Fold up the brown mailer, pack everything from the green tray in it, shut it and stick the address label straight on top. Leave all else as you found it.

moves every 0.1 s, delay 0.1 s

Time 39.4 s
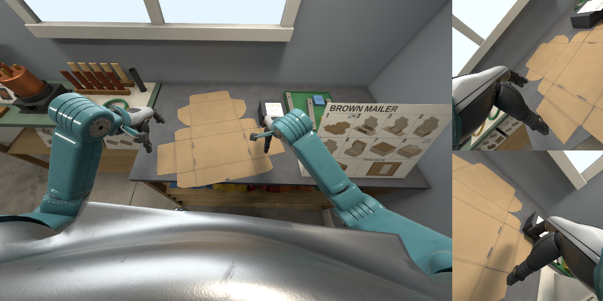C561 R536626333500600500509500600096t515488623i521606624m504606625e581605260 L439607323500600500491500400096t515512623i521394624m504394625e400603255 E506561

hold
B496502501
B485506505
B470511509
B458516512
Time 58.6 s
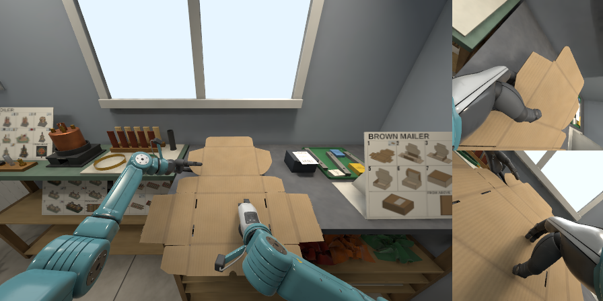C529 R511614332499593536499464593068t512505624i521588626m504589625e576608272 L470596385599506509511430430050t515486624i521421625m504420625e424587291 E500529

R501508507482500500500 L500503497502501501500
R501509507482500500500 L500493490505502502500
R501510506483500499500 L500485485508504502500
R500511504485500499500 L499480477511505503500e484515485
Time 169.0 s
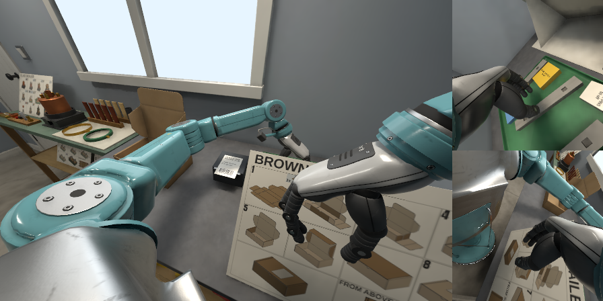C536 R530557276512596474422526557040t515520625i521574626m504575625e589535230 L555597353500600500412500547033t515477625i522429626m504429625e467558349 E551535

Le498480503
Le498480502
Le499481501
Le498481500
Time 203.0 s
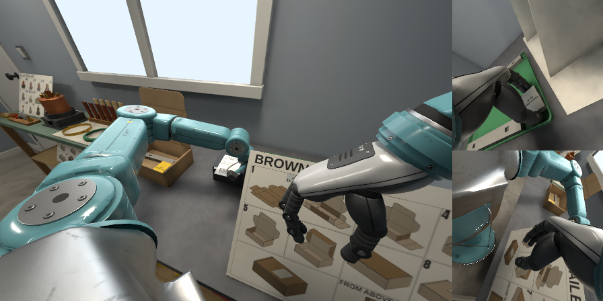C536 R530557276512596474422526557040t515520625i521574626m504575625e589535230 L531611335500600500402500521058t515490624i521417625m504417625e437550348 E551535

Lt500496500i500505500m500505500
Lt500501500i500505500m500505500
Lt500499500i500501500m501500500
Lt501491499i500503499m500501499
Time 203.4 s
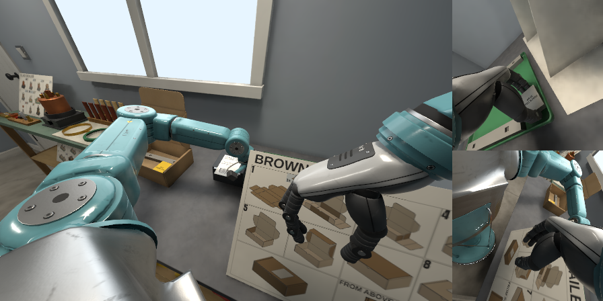C536 R530557276512596474422526557040t515520625i521574626m504575625e589535230 L531611335500600500402500521053t515489625i521422626m504422626e437550348 E551535

Lt501483498i500507499m500502499
Lt501480498i500511499m500506499
Lt501482498
Lt501481497i499514498m500508498
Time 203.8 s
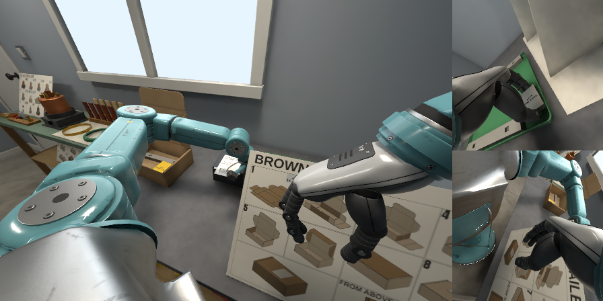C536 R530557276512596474422526557040t515520625i521574626m504575625e589535230 L531611335500600500402500521050t515486624i522421626m504420625e437550348 E551535

hold
hold
Lm500508499
hold
hold
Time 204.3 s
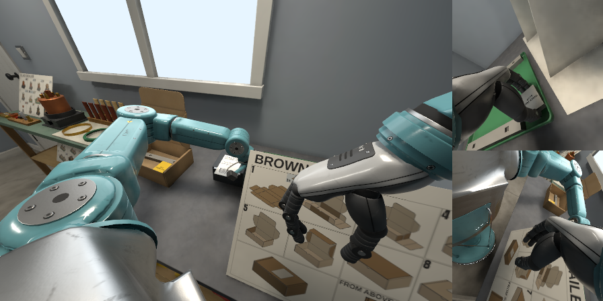C536 R530557276512596474422526557040t515520625i521574626m504575625e589535230 L531611335500600500402500521050t515486624i521422625m504421625e437550348 E551535

L500483500
L500465500
L499454500e496485499
L496455502e495484498
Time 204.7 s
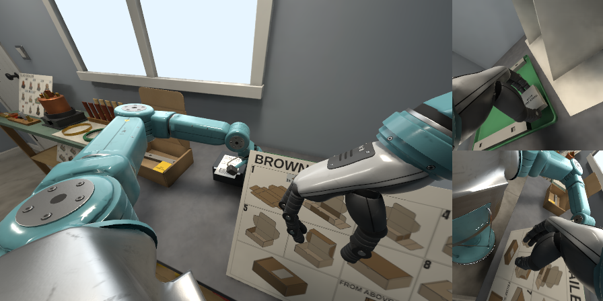C536 R530557276512596474422526557040t515520625i521574626m504575625e589535230 L531602335500600500402500521050t515486624i521422625m504421625e436547348 E551535

L487466508e488491496
L476480514e476498492
L464491521499501500500
L455495526500502500500
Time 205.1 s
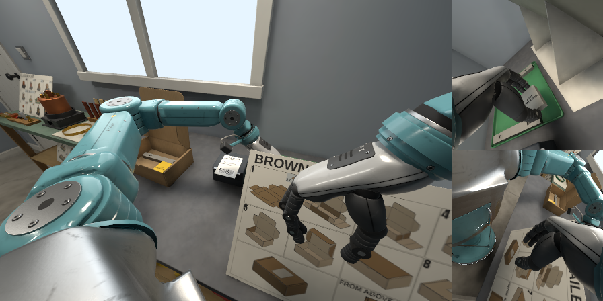C536 R530557276512596474422526557040t515520625i521574626m504575625e589534230 L523589339500600500402500521050t515486624i521422625m504421625e426545344 E551535

L451498528
L451498529500501501500
L450498527
L448499525500499501500
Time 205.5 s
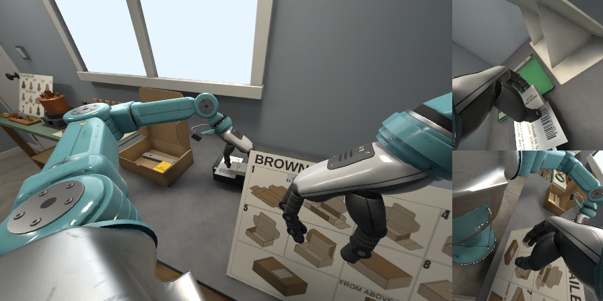C536 R530557276512596474422526557040t515520625i521574626m504575625e589535230 L503588351501600500403500523050t515486624i521422625m504421625e411547335 E551535

L447499522500496500500e471507476
L446500519500494500500
L445501514500492501500
L444501511500489501500
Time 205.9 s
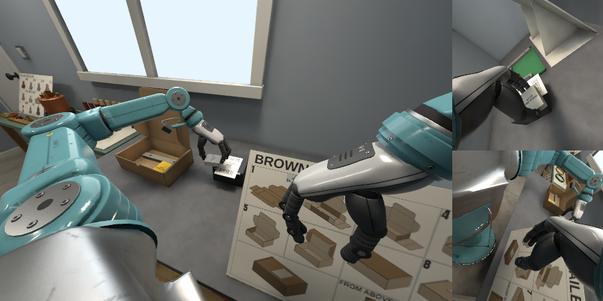C536 R530557276512596474422526557040t515520625i521574626m504575625e589535230 L480588359501600500401501517050t515486624i521422625m504421625e399550323 E551535

L443502509500488501500
L443502508500487501500e479508466
L443502507500487501500
L444502508500488500500
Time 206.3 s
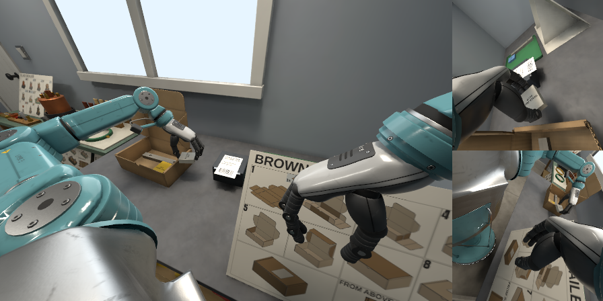C536 R530557276512596474422526557040t515520625i521574626m504575625e589535230 L456588363500600500400500499050t515486624i521422625m504421625e389552308 E551535

L444502508500489500500
L444501509500493501500
L445500513500502501500
L446500518500513501500
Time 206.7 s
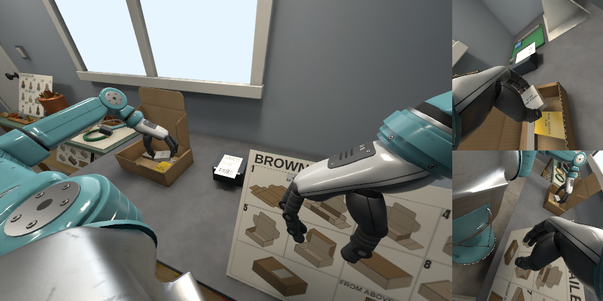C536 R530557276512596474422526557040t515520625i521574626m504575625e589535230 L432589367501600500401501487050t515486624i521422625m504421625e386553301 E551535

L452501520500522501500
L460503520500527501500
L475513515500522501500
L487525509500513501500
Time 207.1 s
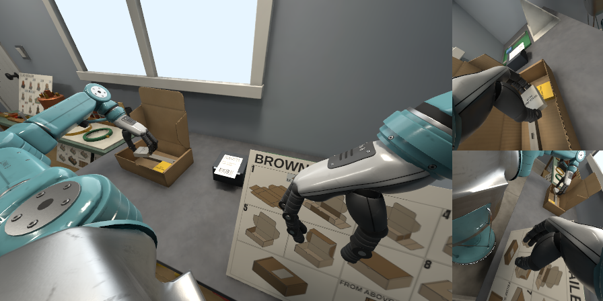C536 R530557276512596474422526557040t515520625i521574626m504575625e589535230 L413590374501600500402501517050t515486624i521422625m504421625e392551314 E551535

L495537504
L498543501500502501500
L500538500
L501526500
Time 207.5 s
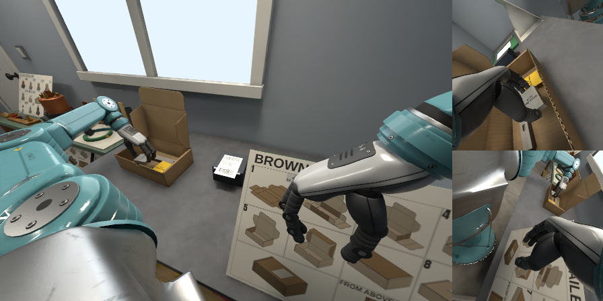C536 R530557276512596474422526557040t515520625i521574626m504575625e589535230 L411606375501600500403501525050t515486624i521422625m504421625e394553316 E551535

L501513500
hold
hold
hold
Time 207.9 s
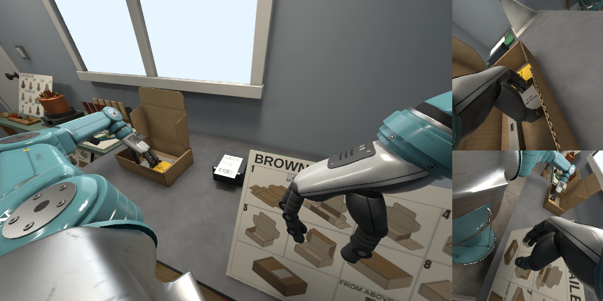C536 R530557276512596474422526557040t515520625i521574626m504575625e589534230 L411611375500600500403500525050t515486624i521422625m504421625e394554317 E551535

Lt500490499i500506499m500504499
Lt500501500i500501500m500501500
Li500499500m500499500
Lt500501500i500498500m500498500
Lt500501500i500497500m500497500
Lt500502500i500497500m500497500
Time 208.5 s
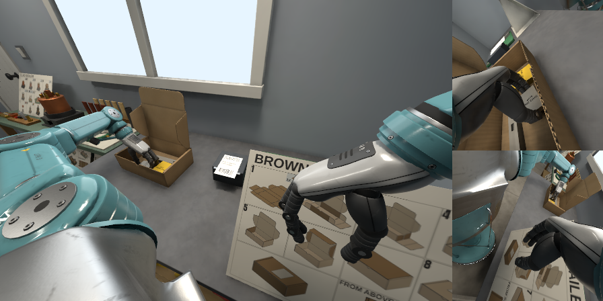C536 R530557276512596474422526557040t515520625i521574626m504575625e589535230 L411611375500600500403500525054t515489624i521419625m504419625e394554317 E551535

Lt500505500i500495500m500494500
Lt500503500m500495500
Lm500497500
hold
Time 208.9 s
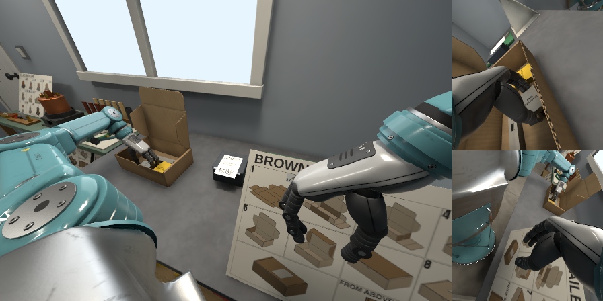C536 R530557276512596474422526557040t515520625i521574626m504575625e589535230 L411611375500600500403500525063t515492624i521415625m504414625e394554317 E551535

L500491500e499502498
L500474500
L500459500500499500500
L501452498500497500500
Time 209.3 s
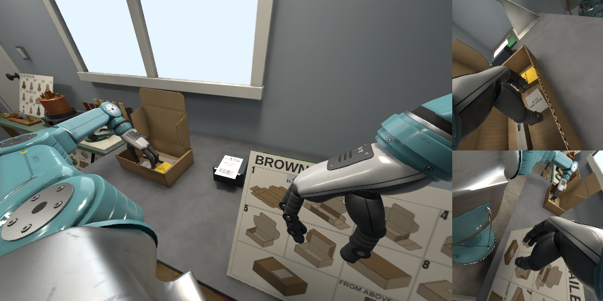C536 R530558276512596474422526557040t515520625i521574626m504575625e589535230 L412602376500600500403500525063t515492624i521415625m504414625e394554316 E551535

L504457495499488500500
L507470489499475500500
L513482484500466500500
L520490480500463500500
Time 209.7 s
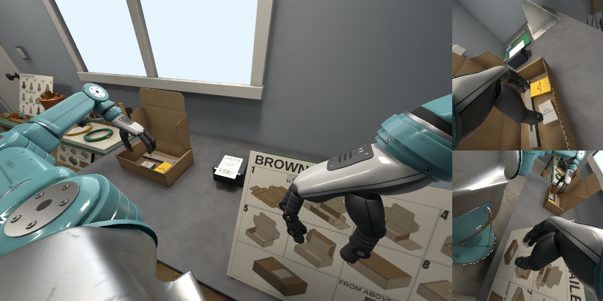C536 R530558276512596474422526557040t515520625i521574626m504575625e589535230 L415588372499600500400499494063t515492624i521415625m504414625e388552305 E551535

L532494480500472499500
L546498483500487499500
L555501487500500499500e501503501
L558503490500508499500
